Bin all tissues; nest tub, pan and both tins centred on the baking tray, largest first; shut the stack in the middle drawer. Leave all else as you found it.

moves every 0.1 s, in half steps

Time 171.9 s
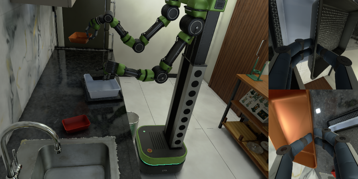C530 R422621651463593503592538492000t500493645i512507646m488508646e523632666 L464671580483587547472450582000t500508644i512492645m488492645e561646563

hold
hold
hold
L501534506481500493500
L500570510459500485500
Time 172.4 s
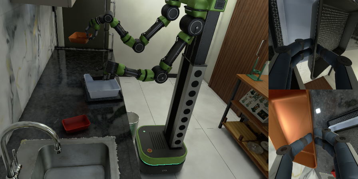C530 R422621651462593503592538492000t500493645i512507646m488508646e523632666 L464672580484588546471452583000t500508644i512492645m488492645e560646563

L498592512437500478500
L498590512427500474500
L500580510427500474500
L501574508431500475500
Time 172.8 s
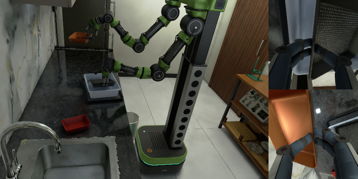C530 R422621651462593503592538492000t500493645i512507646m488508646e523632666 L463687581497599510467489594000t500506643i512492645m488492645e557644569

L501570506440500480500t500479487m500514493
L501568504446500483500t500485492i500512495m500511495
L501560504455500485500t500495498i500504498m500504498
L501550504463502488500t500502501i500500499m500500499
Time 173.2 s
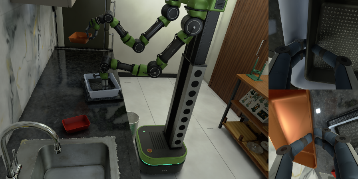C530 R422621651462593503592538492000t500493645i512507646m488508646e523632666 L463699581508597479468523592000t500505641i512490646m488490646e552642575

L501540504470502491500t500504501i500500499m500500499
L501532504476500492500i500501499m500501499
L503520504483500495500
Lm500503499
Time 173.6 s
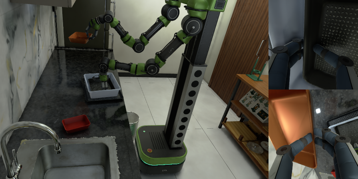C530 R422621651462593503592538492000t500493645i512507646m488508646e523632666 L463705581513593465470537588006t500509642i512486647m488485647e548640578

Li500504498m500504498
Li500505498m500505498
Li500506497m500506497
hold
Li500507497m500507498
Li500507497m500507498
L501498504i500508497m500508497
